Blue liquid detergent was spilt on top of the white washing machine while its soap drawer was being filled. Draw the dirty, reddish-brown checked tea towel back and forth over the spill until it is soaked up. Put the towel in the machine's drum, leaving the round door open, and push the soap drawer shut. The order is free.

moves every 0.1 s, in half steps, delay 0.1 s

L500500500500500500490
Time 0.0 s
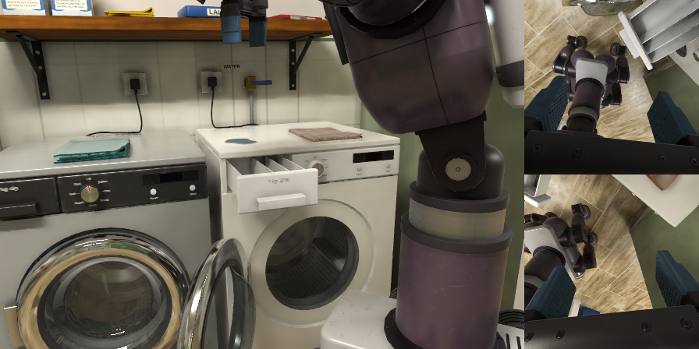C514 R567485535501600500547500588094e649425512 L490484468501600500547500588094e436448400

L506516498502506501500
L515544496506514505475
L523572493509522508500
L529588494512530511476
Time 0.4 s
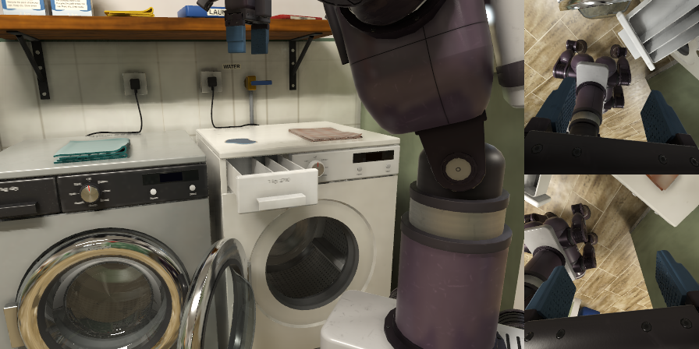C514 R567485535501600500547500588094e649425512 L492490467498600502553499585070e436450400

L533596490514534511500
L536598489514534511483
L535598490514534511500
L535598492514534511484
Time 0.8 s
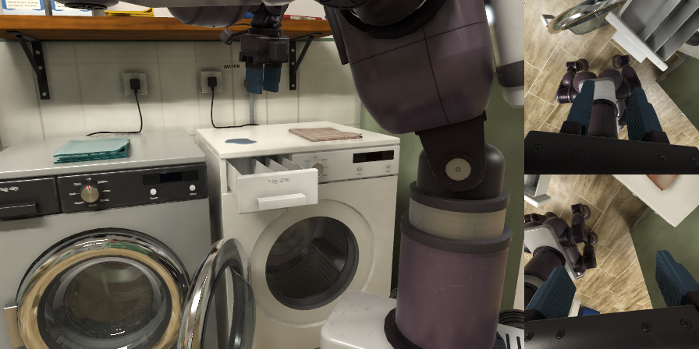C514 R567485535501600500547500588094e649425512 L499511465492599513572496569038e436462403

L535598492514534511500
L535598492514534513485
L535598492514532511500
L535600492514532511491
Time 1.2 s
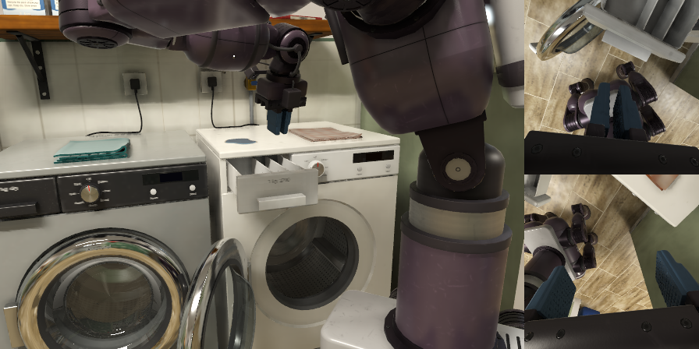C514 R567485535501600500547500588094e649425512 L507535463489596527589497545008e438478407

L529604492511528509500
L522606496508520506500
L512608499506512505500
L504610501503508503500
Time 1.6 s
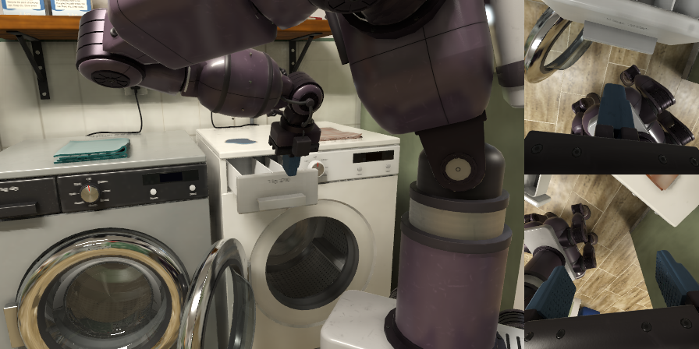C514 R567485535501600500547500588094e649425512 L512555462489593535595500531000e441489409

L500602513
L492588529
L485560548
L479528564
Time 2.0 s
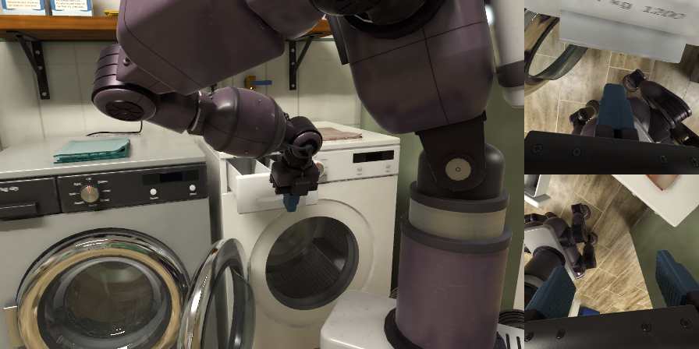C514 R567485535501600500547500588094e649425512 L511576468489593536596500529000e447502409

L478506573
L476500576
L476498576
L476498576
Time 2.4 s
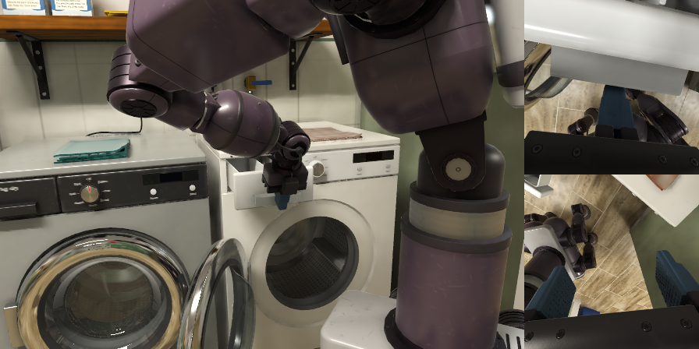C514 R567485535501600500547500588094e649425512 L507578482489593536596500529000e449501414

L476498576
L476498576
L476498576
L476498576
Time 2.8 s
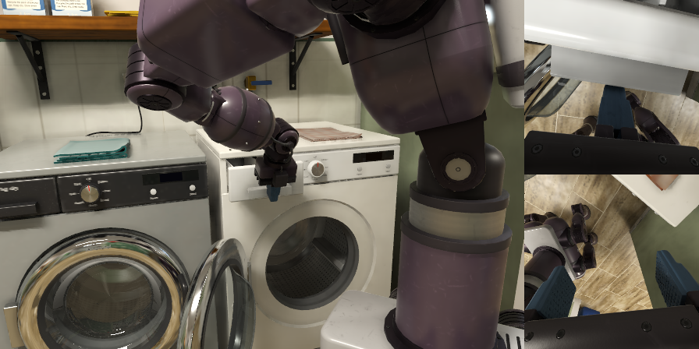C514 R567485535501600500547500588094e649425512 L502577498489593535596500529000e454499421

L478498573
L478498569
L481500556
L486500539
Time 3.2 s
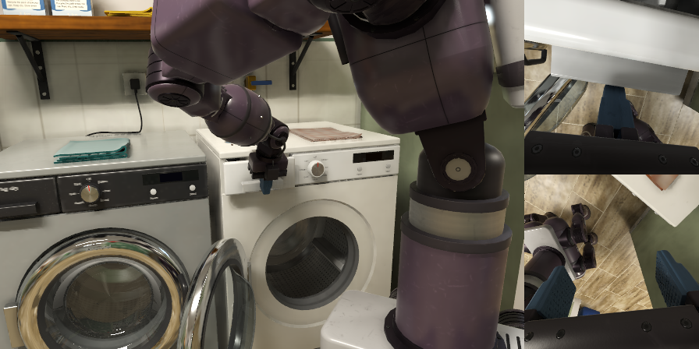C514 R567485535501600500547500588094e649425512 L497577513489593536596500529000e460498429

L491500526500500500500
L492500523
L495500518
hold
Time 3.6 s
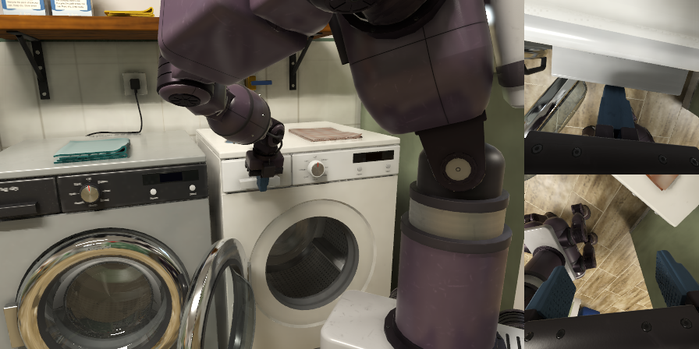C514 R567485535501600500547500588094e649425512 L495577519489593536596500529000e464498432

hold
hold
L499500502
L498500507
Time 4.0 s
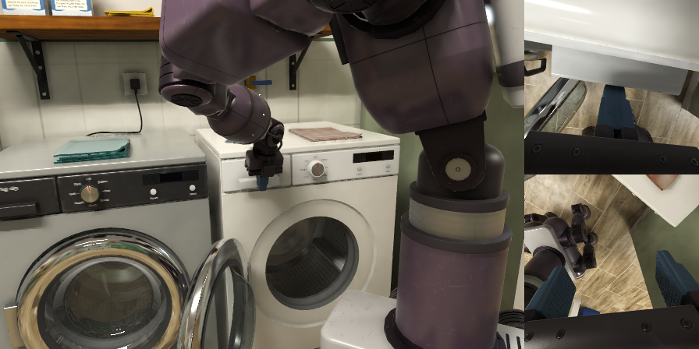C514 R567485535501600500547500588094e649425512 L495577520489593536596500529000e465498432

L498500507
hold
hold
R481494522500510500500 L502496479
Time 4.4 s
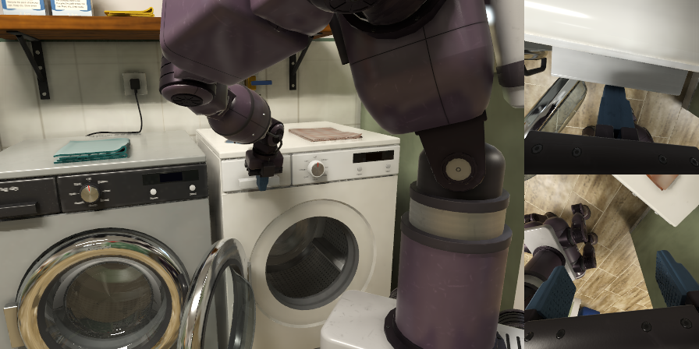C514 R567485535501600500547500588094e649425512 L495577520489593535596500529000e465498433

R459486545500522500500 L508490448
R441480563500530500500 L509484418
R436480573500536500500 L507476402499498498511
R438492581500538500500 L491464398495492497500e436478437
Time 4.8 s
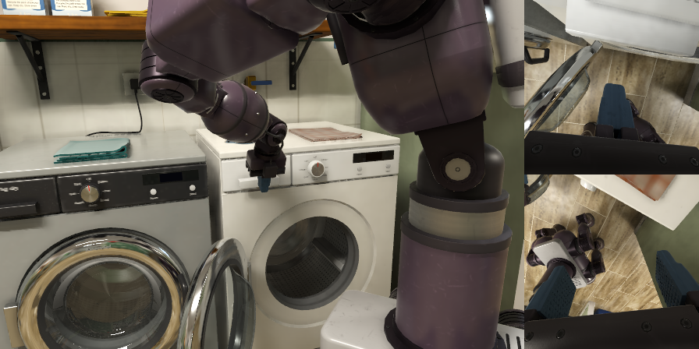C514 R556482547501600499564500577094e639424525 L497574504489593536596500530000e454495424

R447514584500538500500 L470456405492490494524
R465546581502536501500 L451448416490488493500
R483570576502532501500 L441440426488484493521
R497584570502526499500 L439438428486484494500
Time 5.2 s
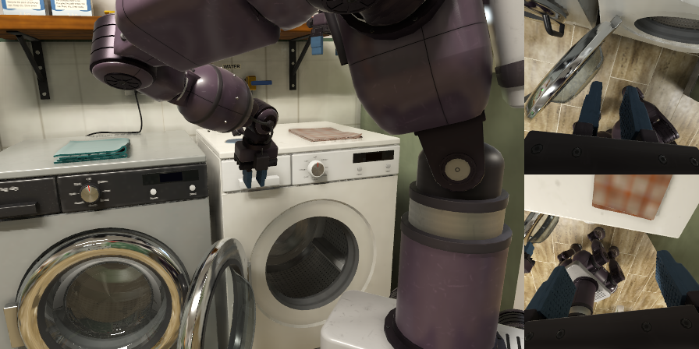C514 R548490564500600499582500558094e628427536 L488563486490595528592498538037e441487410

R503592566500524500500 L438440429486484494513
R506596563501524502500 L435440427485484492500
R508594562502522501500 L436438429487484491512
R508592562502522499500 L438438429488484493500
